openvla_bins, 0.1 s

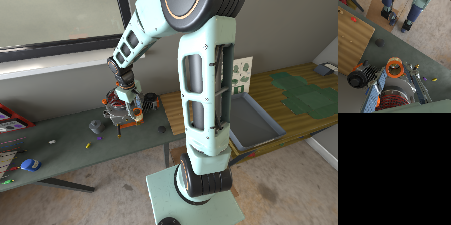R -178 -7 661, -1 61 79, -45 71 -55, 54. Base. Camera 1537, 0 -61 -79

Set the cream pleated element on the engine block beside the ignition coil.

133 111 136 128 129 129 91 128 128 128
